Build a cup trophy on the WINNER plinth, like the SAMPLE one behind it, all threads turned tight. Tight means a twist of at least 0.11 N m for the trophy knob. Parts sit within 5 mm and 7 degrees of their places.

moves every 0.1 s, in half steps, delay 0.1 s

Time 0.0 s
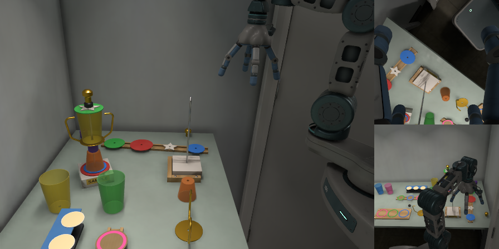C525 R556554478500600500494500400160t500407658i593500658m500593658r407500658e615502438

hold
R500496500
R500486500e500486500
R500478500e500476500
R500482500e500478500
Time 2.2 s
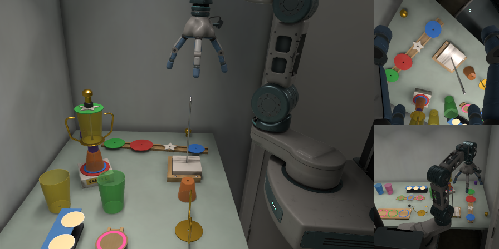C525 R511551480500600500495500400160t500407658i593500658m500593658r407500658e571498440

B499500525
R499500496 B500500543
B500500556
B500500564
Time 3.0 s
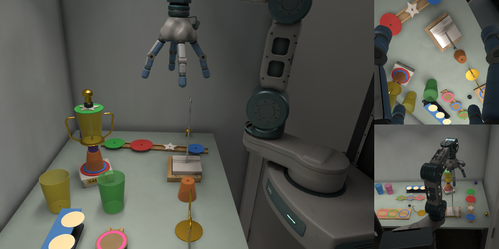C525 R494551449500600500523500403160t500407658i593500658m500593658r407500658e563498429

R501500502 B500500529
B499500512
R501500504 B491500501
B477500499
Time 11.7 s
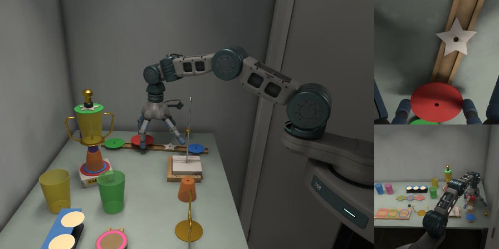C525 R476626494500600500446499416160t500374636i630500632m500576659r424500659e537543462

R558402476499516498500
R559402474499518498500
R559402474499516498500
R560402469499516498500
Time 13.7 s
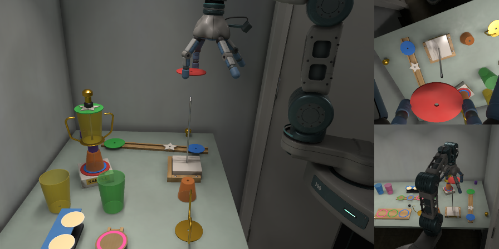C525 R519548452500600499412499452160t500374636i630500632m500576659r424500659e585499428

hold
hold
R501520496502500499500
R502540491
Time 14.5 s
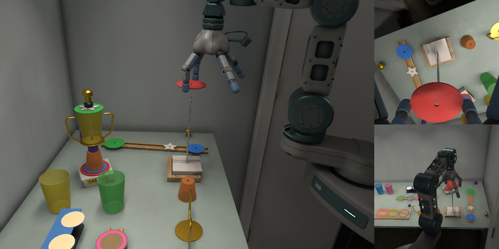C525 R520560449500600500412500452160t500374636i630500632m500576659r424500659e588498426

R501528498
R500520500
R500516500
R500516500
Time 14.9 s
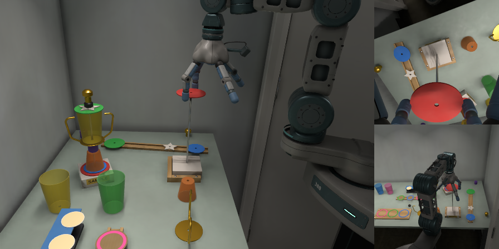C525 R520565449500600500412500452160t500374636i630500632m500576659r424500659e588498426

R500516500
R500516500
hold
hold
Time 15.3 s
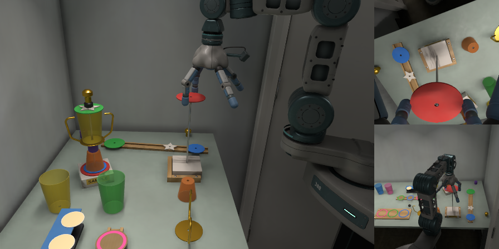C525 R520568449500600500412500452160t500374636i630500632m500576659r424500659e588498426

R500500500
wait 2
R500506500
R500510500
R500514500
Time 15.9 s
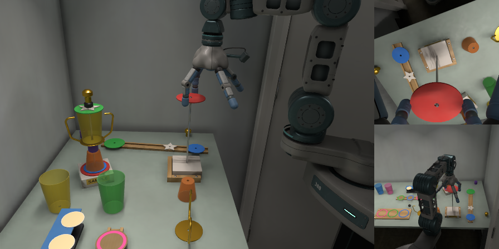C525 R520568449500600500412500452160t500374636i630500632m500576659r424500659e588498426

R500512500
R500508500
hold
hold
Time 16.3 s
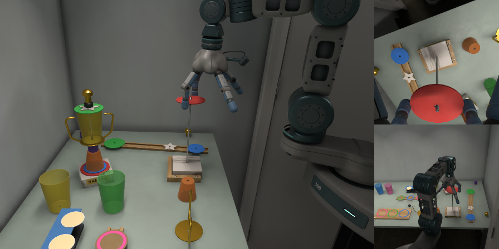C525 R520571449500600500412500452160t500374636i630500632m500576659r424500659e588498426

hold
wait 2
R502502499
hold
hold
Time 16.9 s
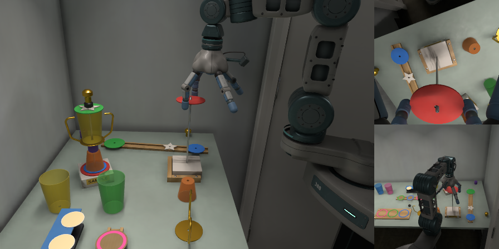C525 R520571449500600500412500452160t500374636i630500632m500576659r424500659e588498426

hold
R500496500
R498492499
R498500499
R498510501
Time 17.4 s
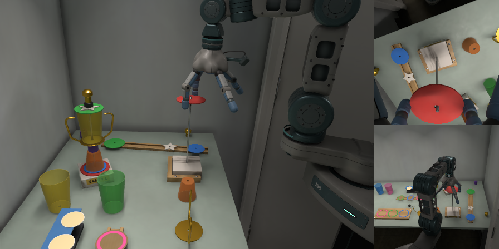C525 R520570449500600500412500452160t500374636i630500632m500576659r424500659e588498426

R500510500
hold
hold
hold
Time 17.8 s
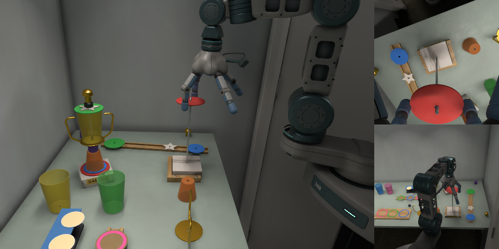C525 R520572449500600500412500452160t500374636i630500632m500576659r424500659e588498426

R502524499502500508500
R502548501504502513500
R504566501506502519500
R502576499506500519500
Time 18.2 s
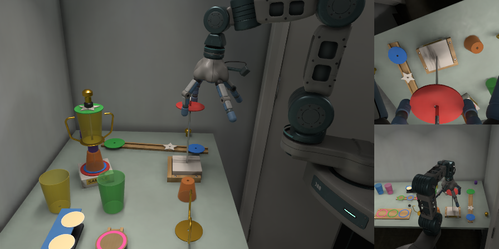C525 R520578449494600502412496453160t500374636i630500632m500576659r424500659e590498425

R502582499505500515500
R502582499
R502584499503500503500
R501584502
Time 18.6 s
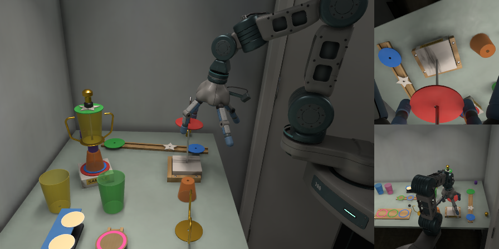C525 R520595449485599504413489452160t500374636i630500632m500576659r424500659e591498425

R501582502
R501582502
R502582499
R500580500500500500500
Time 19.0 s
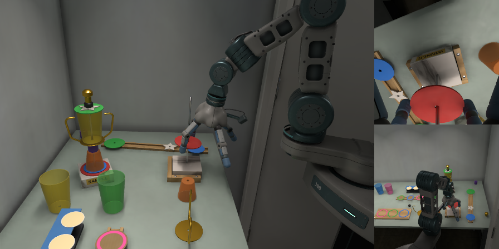C525 R520613449485599505413489452160t500374636i630500632m500576659r424500659e581499428

R501568502
R501552502r502500500
R502536499
R502526499
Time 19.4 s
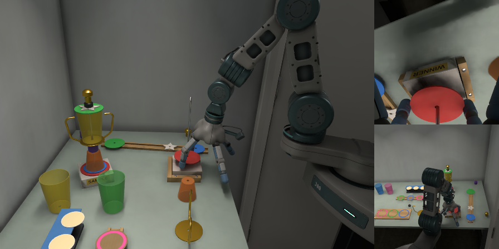C525 R520626449485599505413489452160t500374636i630500632m500576659r425500659e569502432

R500516500
hold
Rr501500500
hold
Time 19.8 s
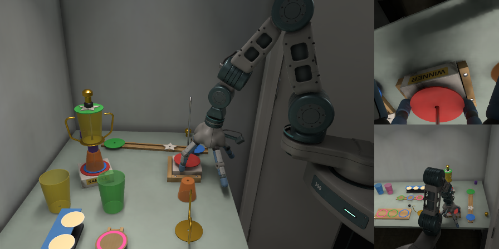C525 R520628449484599505413488452160t500374636i630500632m500576659r425500659e566503433

hold
Rm500501501r499500501
Rm500500501r500500501
Rr501500501
Rm500501501r500500501
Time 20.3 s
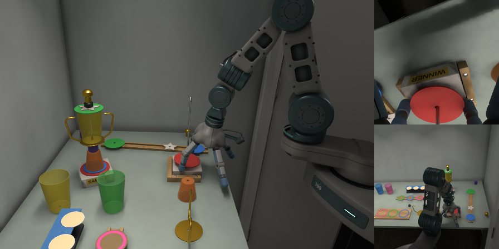C525 R520628449484599505413488452160t500374636i630500632m500577659r424500659e567503433

Rm500502500r499500500
Rm500504500r497500500
hold
Rm500504499r496500499
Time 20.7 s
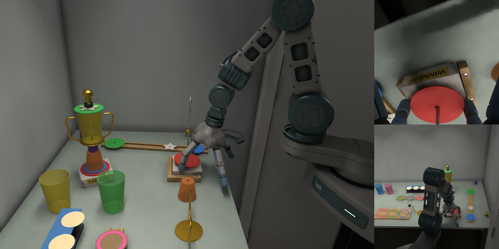C525 R520628449484599505413488452160t500374636i630500632m500579659r422500659e567503433

Rm500506499r496500500
Rm500507498
Rr497500500
Rm500505499
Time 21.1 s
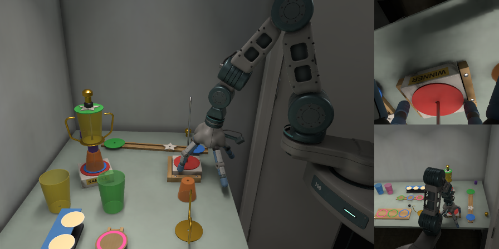C525 R520629449484599505413488452160t500374636i630500632m500585658r418500659e566503433

Rm500502500
R508490498i498500503m500501501
R519472494m500498502
R529462493m500497501r499500499
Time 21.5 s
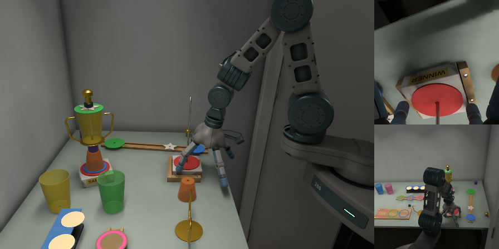C525 R520628449485599505413489452160t500374636i630500632m500588658r417500659e567503433

R532466495m500498500r498500499e558484497
R529472498e559490524
R530474501499498498500m500500499e563494544
R532474501r499500499e563496544
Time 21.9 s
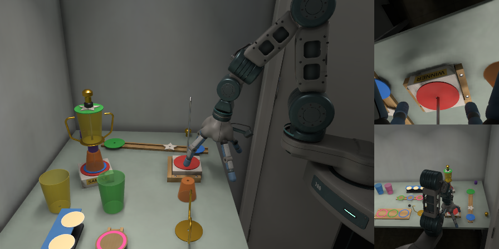C525 R527620448485599505413489452160t500374636i628500634m500585658r416500658e582499435

R534472517498496499500e563496542
R539470547496492495500e561498550
R536472579497486490500e547500559
R527482596497484490500
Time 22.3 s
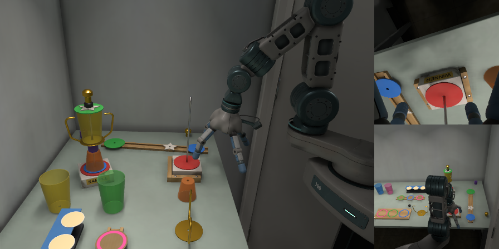C525 R535614454487599504415491448160t500374636i628500634m500585658r415500658e595499445

R509500598497484490500
R490516597497484490500
R474530594499484490500
R464538588499486490500
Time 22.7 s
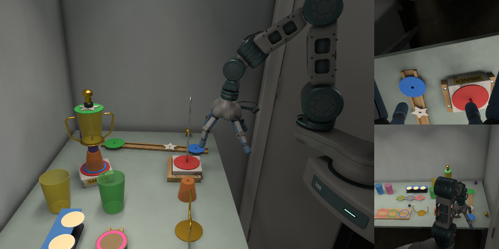C525 R536615475494600500421496439160t500374636i628500634m500585658r415500657e587502456

R464538574502488491500
R469532557503492495500
R479520535501494498500
hold
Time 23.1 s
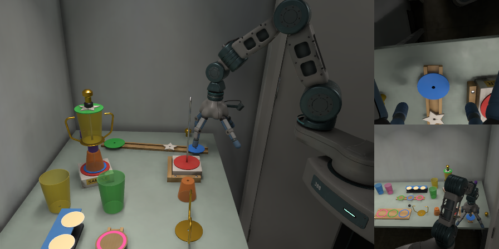C525 R529622489500600500426500432160t500374636i628500634m500585658r415500657e576509464

R497502503
R499500498
hold
hold
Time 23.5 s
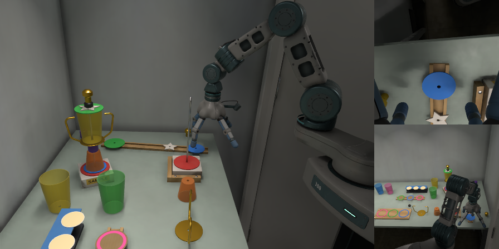C525 R529623490500600500427500432160t500374636i628500634m500585658r415500657e575509464

hold
R500498500
R498498501
hold
hold
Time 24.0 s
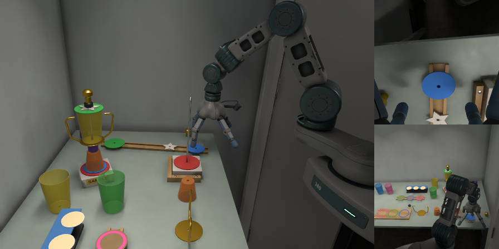C525 R528623490500600500427500432160t500374636i628500634m500585658r415500657e575509464

hold
Rm500495500r507500501
hold
Rm500494500r507500500
Rm500494500r506500500
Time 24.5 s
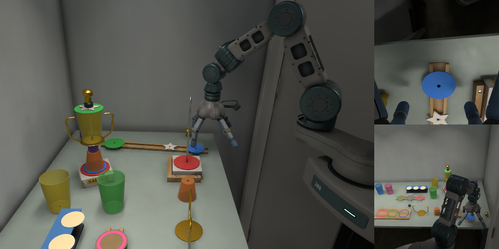C525 R528623490500600500427500432160t500374636i628500634m500581658r420500658e575509464

Rm500494500r506500500
Rm500494500r504500500
hold
hold
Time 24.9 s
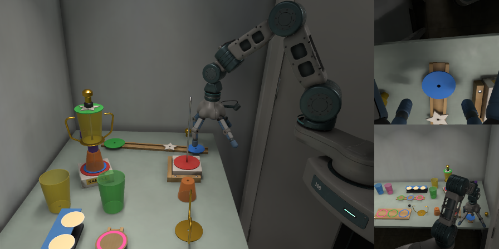C525 R528623490500600500427500432160t500374636i628500634m500574658r427500658e575509464

hold
R497518497i502500498
R494536494
R494544494
R497540497i502500498
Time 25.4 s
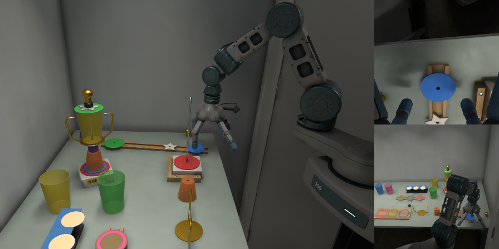C525 R528627489500600500427500432160t500374636i629500633m500573658r427500658e572511465

R500532500
R500524500
R500512500
R502504499
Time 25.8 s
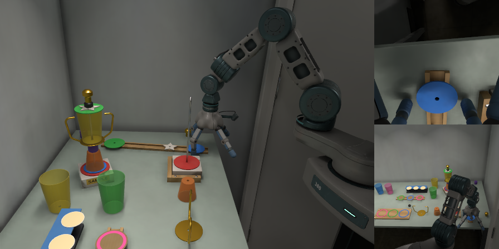C525 R527633489500600500427500432160t500374636i631500631m500573658r427500658e569514467

hold
hold
hold
Rm500493501r507500501
hold
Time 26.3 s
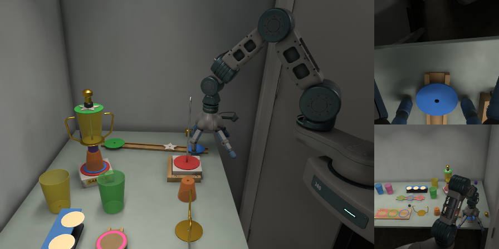C525 R528634489500600500427500432160t500374636i631500631m500573658r427500658e569514467

Rm500493501r507500501
Rm500493501r507500501
Rm500493500r507500500
Rm500493500r507500500
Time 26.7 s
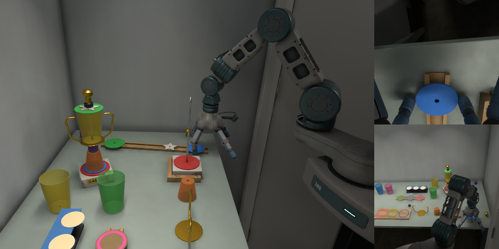C525 R528634489500600500427500432160t500374636i631500631m500563659r437500659e569514467

Rm500493500r507500500
Rm500493500r507500500
hold
hold
R500480500
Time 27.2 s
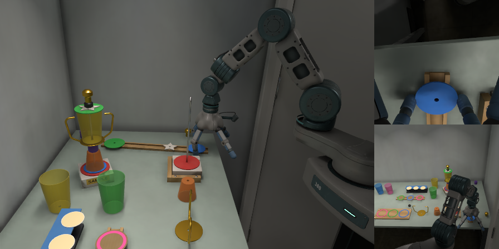C525 R528634489500600500427500432160t500374636i631500631m500561659r439500659e569514467

R500454500
R501426498
R502406493500502500500
R505394482
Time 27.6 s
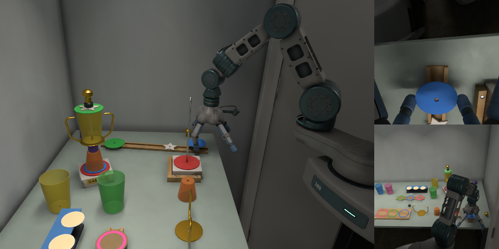C525 R528625489500600500427500432160t500374636i631500631m500561659r439500659e574510464

R508390470500504500500
R509390462e564470462
R511392459499502498500
R513392459498502499500
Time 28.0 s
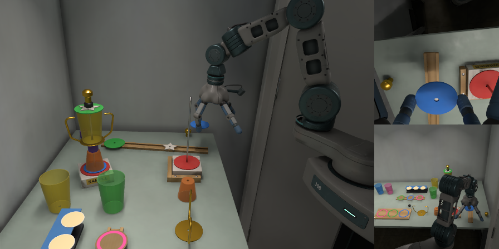C525 R529603483499600501425500433160t500374636i631500631m500561659r439500659e586502456

R508392456498504499500
R502392451
R497394449499502498500
R487400443499502498500
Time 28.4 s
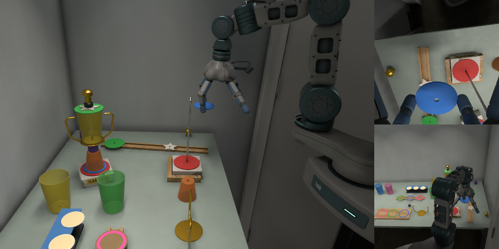C525 R531580475499600501424500435160t500374636i631500631m500561659r439500659e597499449

R475404439498504499500
R459414433498504499500
R448426432
R449446440499502498500
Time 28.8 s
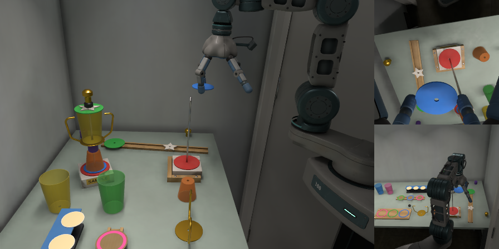C525 R526560462499600500422500437160t500374636i631500631m500561659r439500659e596498444

R457466455
R474484475500502500500
hold
hold
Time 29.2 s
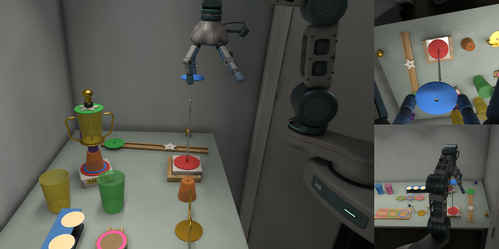C525 R518552453500600500421500438160t500374636i631500631m500561659r439500659e588499441

hold
hold
hold
hold
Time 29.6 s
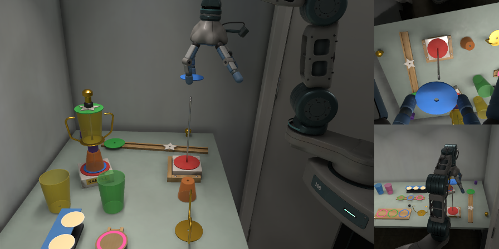C525 R517552453500600500421500438160t500374636i631500631m500561659r439500659e588499441

hold
R499522498e507500508
R501546496e510500514
R501556496e509500510
R501552496e506500505
